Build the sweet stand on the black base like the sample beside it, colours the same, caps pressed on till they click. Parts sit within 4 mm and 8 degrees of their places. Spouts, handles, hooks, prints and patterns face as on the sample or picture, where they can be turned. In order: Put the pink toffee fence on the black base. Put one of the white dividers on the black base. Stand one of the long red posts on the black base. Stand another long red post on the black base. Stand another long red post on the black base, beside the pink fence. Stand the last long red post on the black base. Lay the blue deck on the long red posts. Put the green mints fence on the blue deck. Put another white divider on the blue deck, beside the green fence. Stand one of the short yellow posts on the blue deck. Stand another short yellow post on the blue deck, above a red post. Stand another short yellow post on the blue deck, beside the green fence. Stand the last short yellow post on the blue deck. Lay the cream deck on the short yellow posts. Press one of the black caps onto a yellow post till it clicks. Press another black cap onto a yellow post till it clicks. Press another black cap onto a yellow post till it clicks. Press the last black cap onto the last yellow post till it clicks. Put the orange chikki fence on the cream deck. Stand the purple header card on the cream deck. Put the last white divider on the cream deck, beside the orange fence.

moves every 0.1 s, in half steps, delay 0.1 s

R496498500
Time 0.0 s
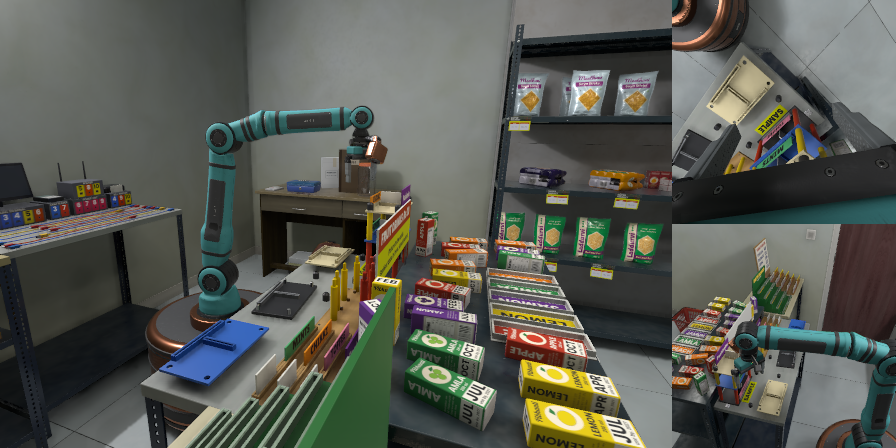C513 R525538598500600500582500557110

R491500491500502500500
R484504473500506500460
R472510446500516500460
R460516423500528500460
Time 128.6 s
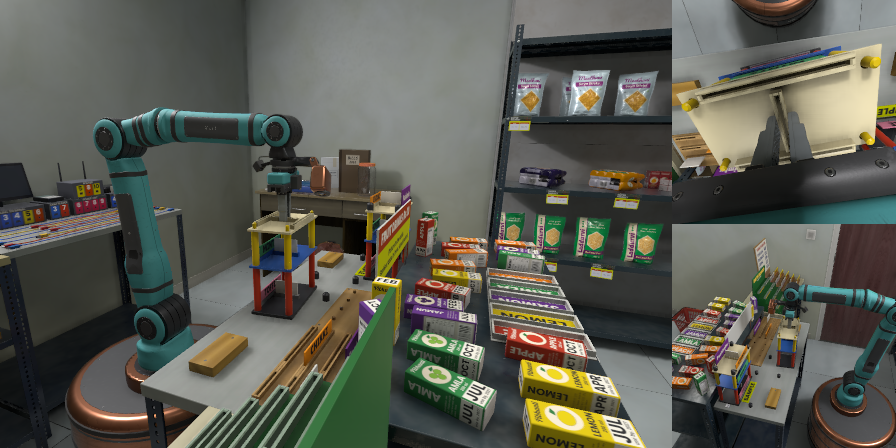C513 R465552490500600500527500596012

hold
hold
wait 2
R496476500
R502454500500502496500
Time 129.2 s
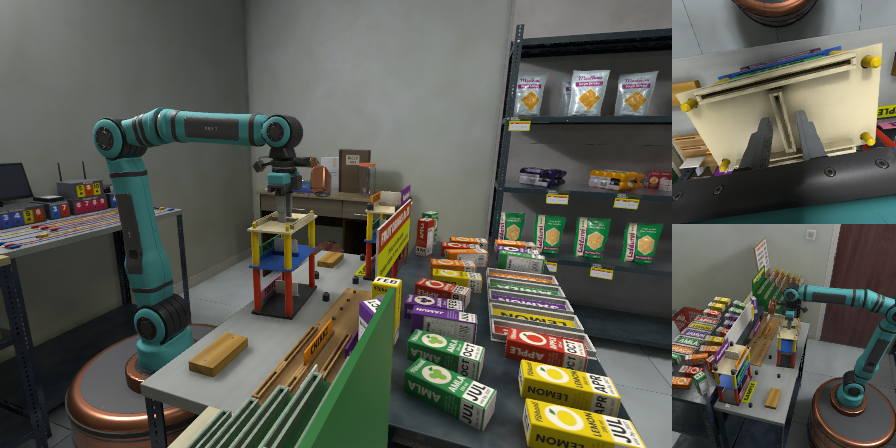C513 R465552490500600500527500596029

R521432492497502486500
R547430488492504473500
R578462494489506463500
R599500511487508459500
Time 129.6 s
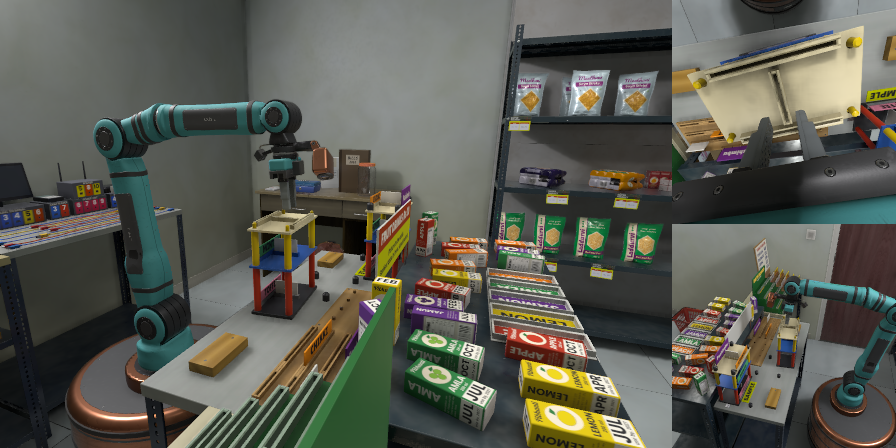C513 R470542488510599497529500596029

R609532532487508457500
R606544552487506457500
R599548569485506455500
R592548577485506455516
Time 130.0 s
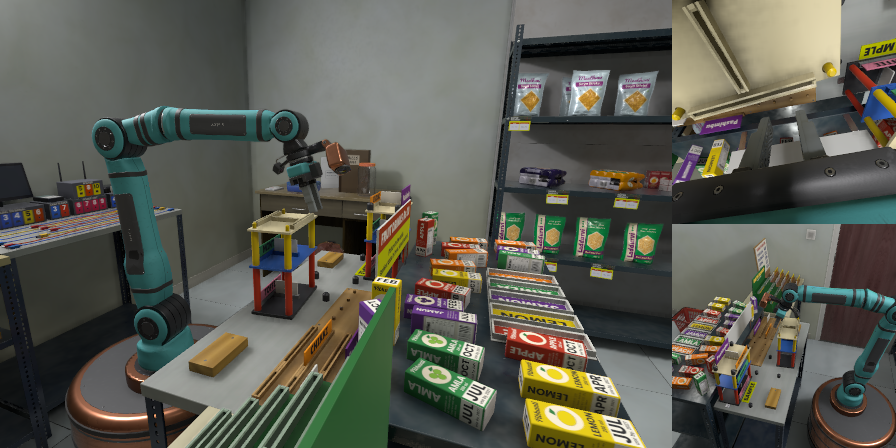C513 R489547494533594488533500594029

R586548584487506461500
R583550588490504469500
R577558589495502480500
R570572585
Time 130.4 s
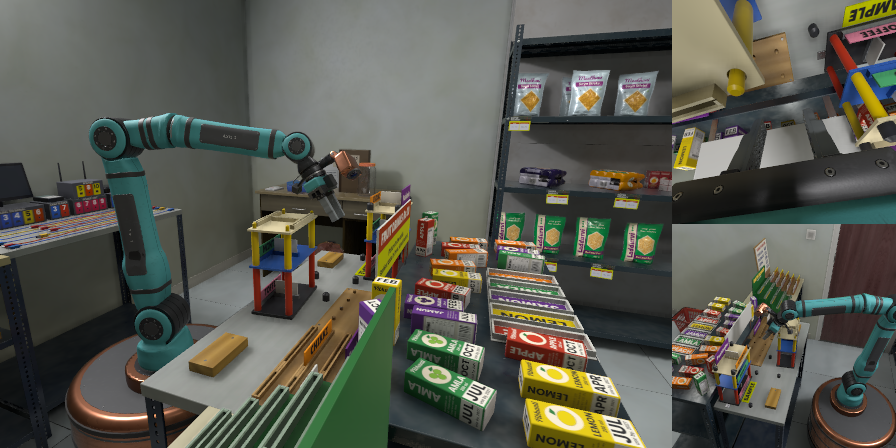C513 R504555507552583479536501593045

R560588576
R549602565
R536612547
R522620530
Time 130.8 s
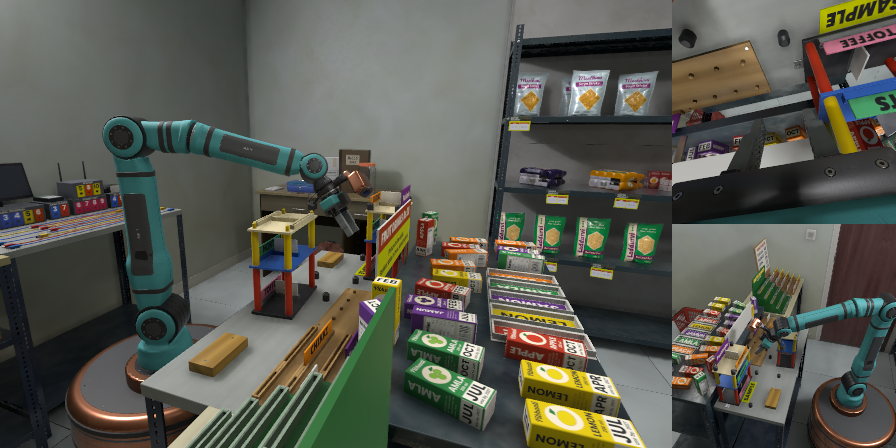C513 R515571520554582479537500593045

R509620517
R501616508
R498594502
R496568500
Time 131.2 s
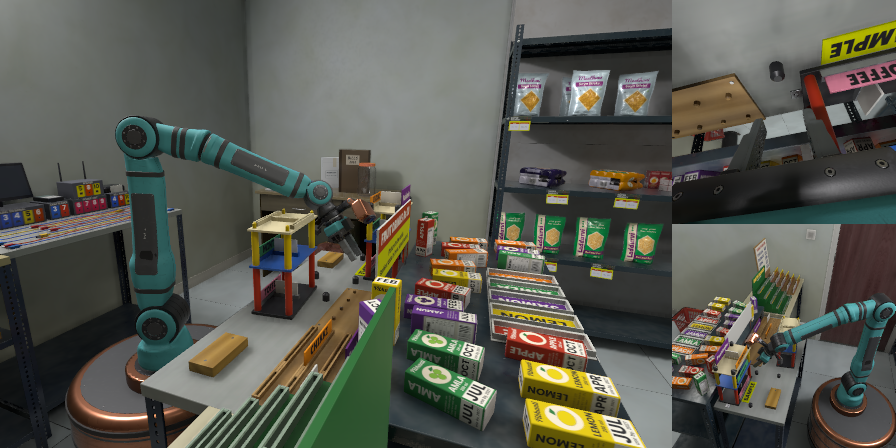C513 R517592523554582479536500593045

R498538500
hold
hold
hold
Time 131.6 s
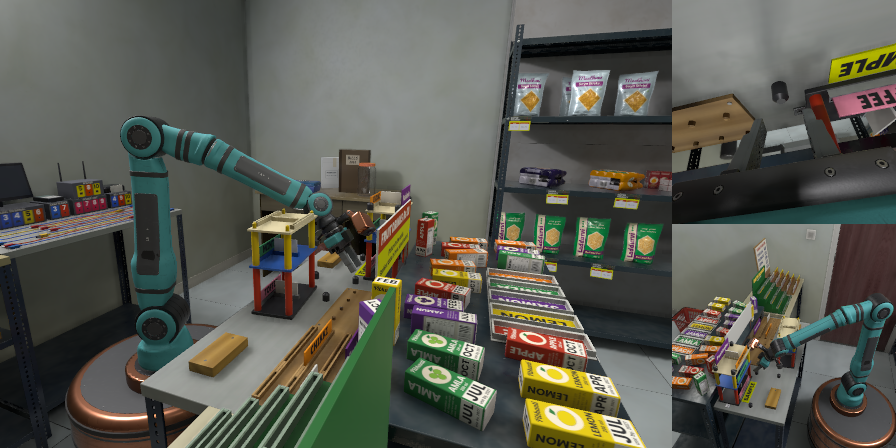C513 R518599523554582479536500593045

R496518500
R496538502
R498552502
R498546502
R498528500
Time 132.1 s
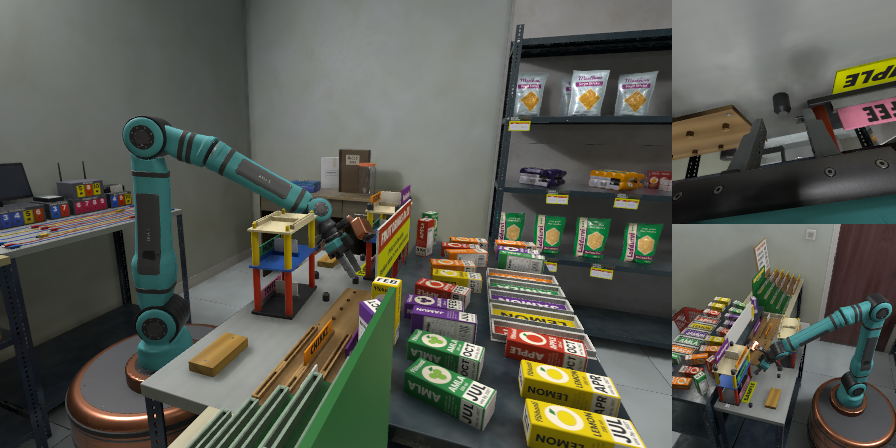C513 R517605523554582479536500593045

hold
R498500500
R498498500500500500460
R498498500500500500460
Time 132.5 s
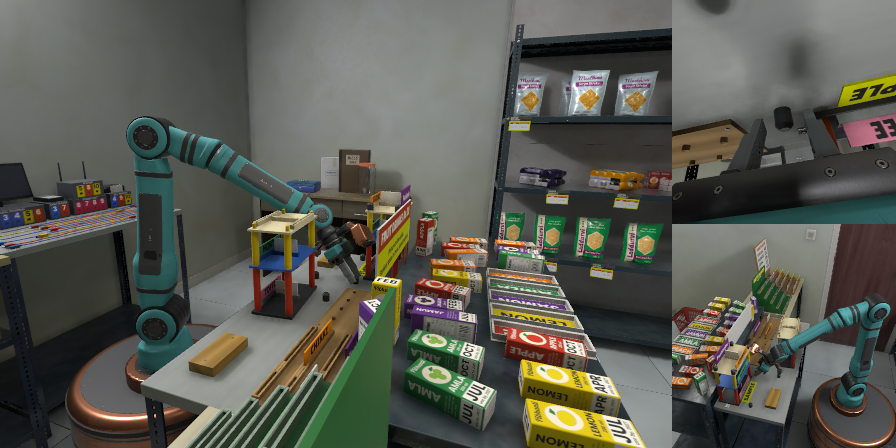C513 R517609523554582479536500593045

R498498500500500500470
hold
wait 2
R498478500
R496456500
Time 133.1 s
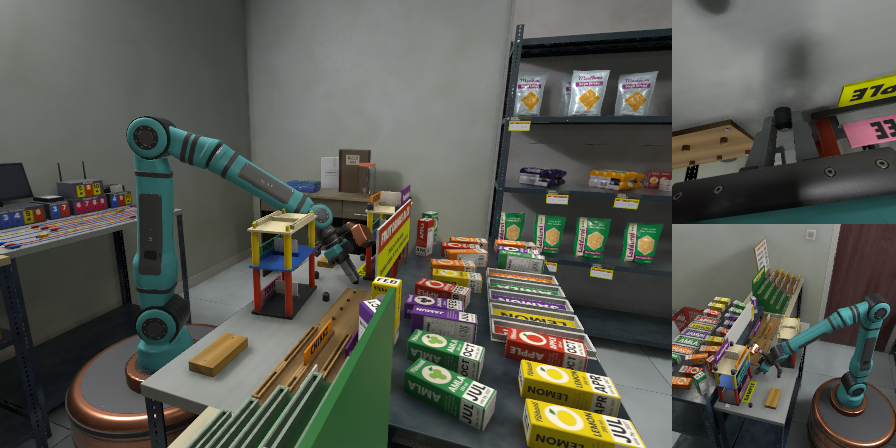C513 R517609523554582479536500593020

R490426499500506498500
R482408499500514498500
R468394498500526500500
R452386498500534500500
